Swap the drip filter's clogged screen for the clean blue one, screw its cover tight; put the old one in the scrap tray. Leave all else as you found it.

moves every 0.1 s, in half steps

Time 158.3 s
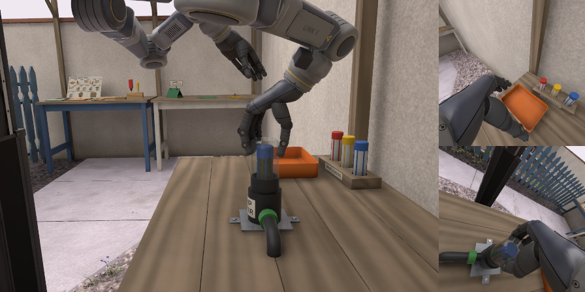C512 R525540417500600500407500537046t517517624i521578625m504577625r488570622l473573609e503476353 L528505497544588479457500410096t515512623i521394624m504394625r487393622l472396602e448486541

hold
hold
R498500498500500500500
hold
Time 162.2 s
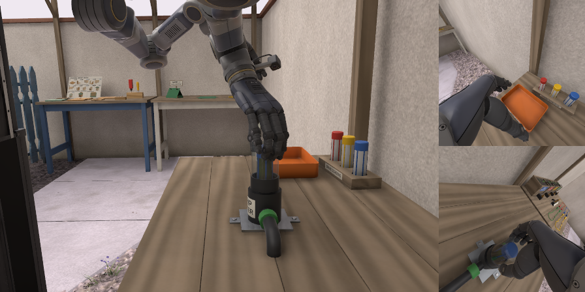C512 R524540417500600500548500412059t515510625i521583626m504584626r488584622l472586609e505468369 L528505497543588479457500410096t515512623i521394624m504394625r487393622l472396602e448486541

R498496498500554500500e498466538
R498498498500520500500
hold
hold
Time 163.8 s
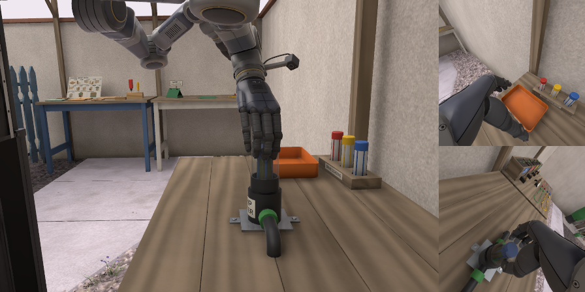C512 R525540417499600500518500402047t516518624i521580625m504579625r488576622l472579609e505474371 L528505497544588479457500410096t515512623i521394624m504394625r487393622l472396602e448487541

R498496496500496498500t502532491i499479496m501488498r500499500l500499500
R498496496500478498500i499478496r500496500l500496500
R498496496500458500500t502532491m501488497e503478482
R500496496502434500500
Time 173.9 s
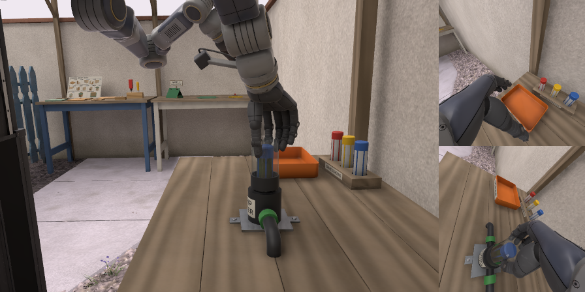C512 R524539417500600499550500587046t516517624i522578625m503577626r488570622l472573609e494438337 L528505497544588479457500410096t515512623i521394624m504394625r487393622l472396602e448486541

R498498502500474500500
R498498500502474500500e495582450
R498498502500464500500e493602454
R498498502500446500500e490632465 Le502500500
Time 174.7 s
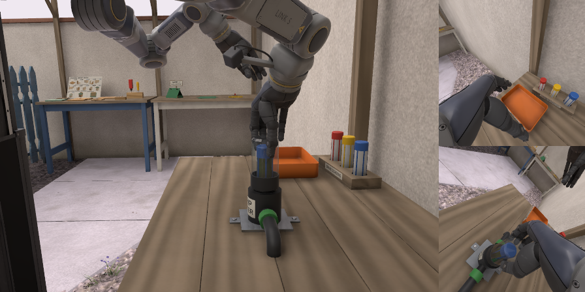C512 R525539417500600500469500595046t516516624i521578625m503577626r488570622l472573609e495476329 L528505497544588479457500410096t515512623i521394624m504394625r487393622l472396602e448486541

R498498500500386502500e545506605
R498498500500392502500
R496498500500406500500t500529493i499483497m501489497e533480602
R496498500498432500500
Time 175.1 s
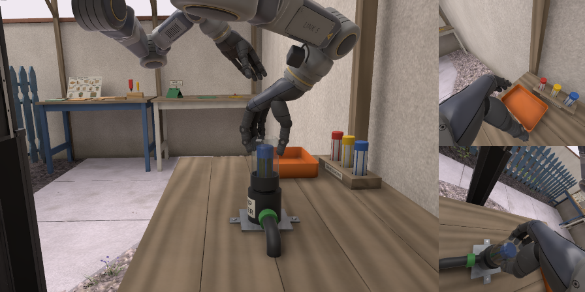C512 R525539417500600501411499546046t516517624i521578625m504577626r488570622l472573609e503476350 L528505497543588479457500410096t515512623i521394624m504394625r487393622l472396602e448486541

R496498500498466500500
hold
hold
Rt500524495i499486498m501491498
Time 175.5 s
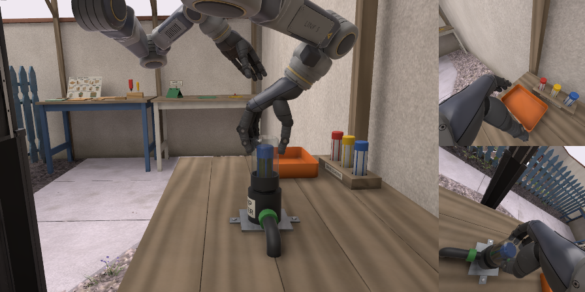C512 R525539417500600501405500533046t516516624i522578625m504577626r488570622l472573609e504475354 L528505497543588479457500410096t515512623i521394624m504394625r487393622l472396602e448486541

Rt500509499i500495500m500497500
Rt500499500i500501500m500501500r500501500l500501500
R496498498498506500500t500498500i500502500m500502500r500502500l500502500
R498498498498524500500t500498500i500503500m500503500r500504500l500504500
R498500498500546500500t500497500i500504500m500504500r500505500l500505500e491504456
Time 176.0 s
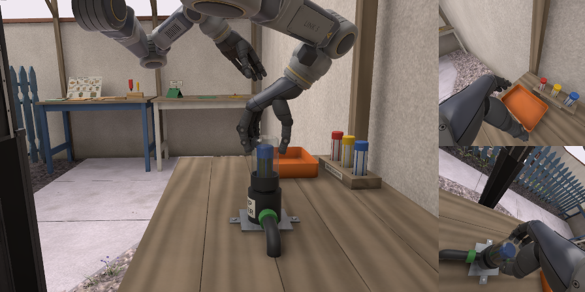C512 R525539417500600500408500540052t517513624i522581626m504579626r488573622l472575609e503475353 L528505497543588479457500410096t515512623i521394624m504394625r487393622l472396602e447486541

R496500496500570500500t499495500i499505500m500504500r500512500l501508500
R496498494500590500500t499497500i499502500r500510500e472504410
R498498494500602500500i499500500l500505500
R498498496500606500500l500504500e460486410
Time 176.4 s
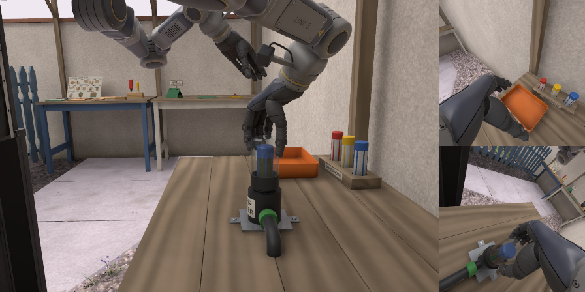C512 R525539417500600499449501586059t516509625i521584626m504583626r488584622l473583610e498475334 L528505497543588479457500410096t515512623i521394624m504394625r487393622l472396602e448486541

R498498500502598500500t499501500
R498498500500588498500e479446455
R498500500500576500500e491420479
R498500500502560500500
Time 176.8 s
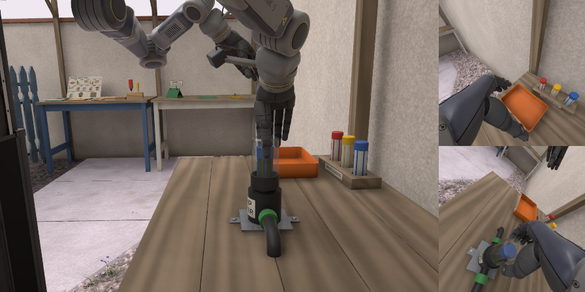C512 R525539417500600499514501599058t515510625i521584626m504583626r488584622l473586610e493464324 L528505497544588479457500410096t515512623i521394624m504394625r487393622l472396602e448486541

R498498498502548500500
R498498498500542500500
R498498500500542500500e508434534
R496500500500544500500e505466520
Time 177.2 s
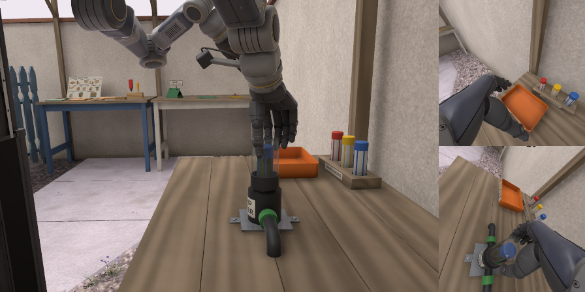C512 R525539417500600500546500589058t515510625i521584626m504583626r488584622l473586610e494449329 L528505497543588479457500410096t515512623i521394624m504394625r487393622l472396602e448486541

R494500500500548502500e501528492
R498498500500556500500e503574482
R502498498500560498500
R502498498500566498500
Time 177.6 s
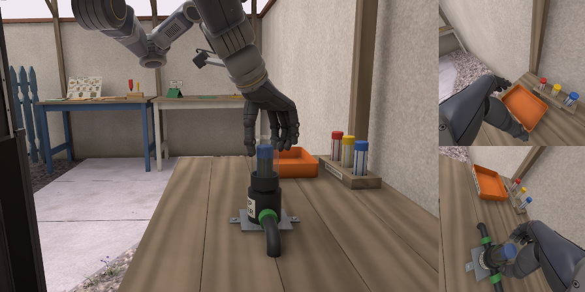C512 R524539417499600500577501564058t515510625i521584626m504583626r488584622l473586610e494459327 L528505497543588479457500410096t515512623i521394624m504394625r487393622l472396602e447486541

R498500500500584500500e525550544
R498498502500604500500
R498498502500610498500e538542592
R498500500498612500500e535526606
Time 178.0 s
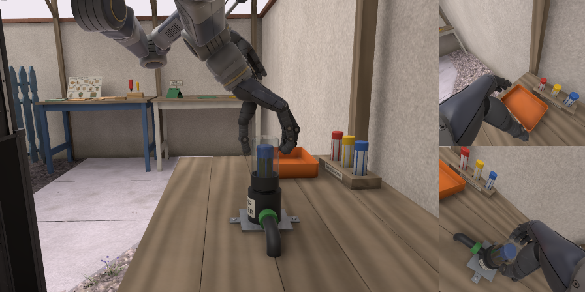C512 R525539417500600501600500498058t515510625i521584626m504583626r488584622l473586610e501470340 L528505497544588479457500410096t515512623i521394624m504394625r487393622l472396602e448486541

R498500498498612500500e525526611
R496500498498612500500e517518599
R496500496498612500500e512484595
R496500498498606502500e508456588
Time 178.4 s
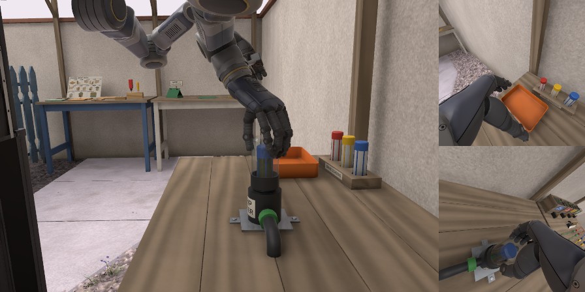C512 R525539417500600500566500425058t515510625i521584626m504583626r488584622l473586610e505472362 L528505497543588479457500410096t515512623i521394624m504394625r487393622l472396602e448486541

R498496500500594500500e503448576
R498496500500574500500e500460556
R498498498500540500500
R498498498500512500500e499494510
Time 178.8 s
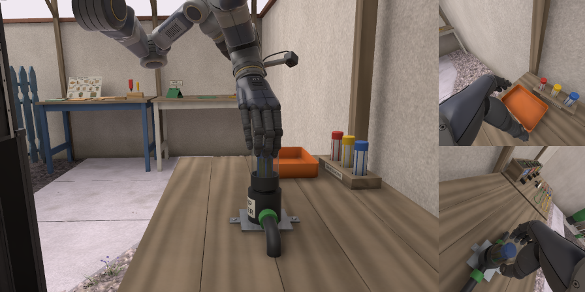C512 R525539417500600500518500402058t515510625i521584626m504583626r488584622l473586610e505464373 L528505497543588479457500410096t515512623i521394624m504394625r487393622l472396602e448486541

R498500496
hold
hold
hold
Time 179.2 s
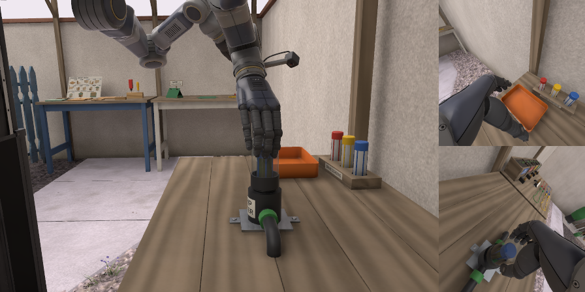C512 R524539417500600500517500402058t515510625i521584626m504583626r488584622l473586610e505463373 L528505497543588479457500410096t515512623i521394624m504394625r487393622l472396602e447486541

hold
Re499518492
Re499536488
Rt500508500i500493500m500491500r500492500l500493500
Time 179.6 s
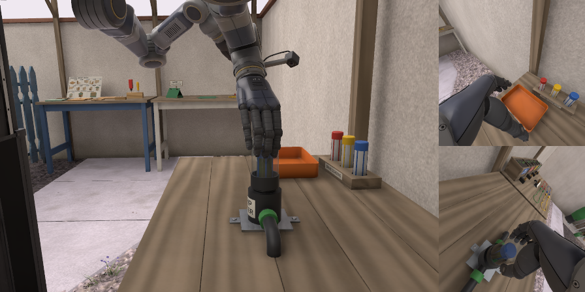C512 R524539417500600500517500402058t515511625i521584626m504583626r488584622l473586610e505467372 L528505497544587479457500410096t515512623i521394624m504394625r487393622l472396602e447486541

Rt500512500i500489500m500489500r500488500l500489500
Rt500510500i500490500m500494500r500493500l500490499
R498498500500498500500t501505499i500498499m500498498r500495500l500496499
Rt502518496i500491498m500494497l500499500
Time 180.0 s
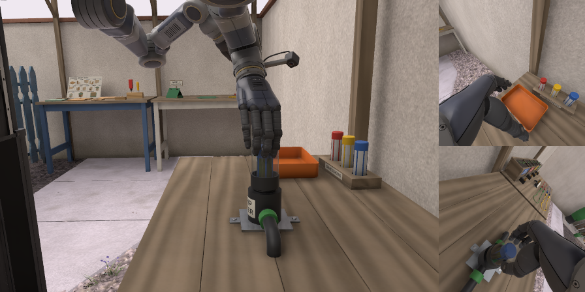C512 R525539417500600500518500402048t515515625i521579626m504578626r488574622l473574609e505468372 L528505497544588479457500410096t515512623i521394624m504394625r487393622l472396602e447486540

R498498500500498500500t503530492i500484497m500490497
R498498498500486500500t503533491i500481496m501489497
R498498498500466500500t503533491i499479496m501487497r500499500l500498500
R500496496502444498500m501486497r500498500
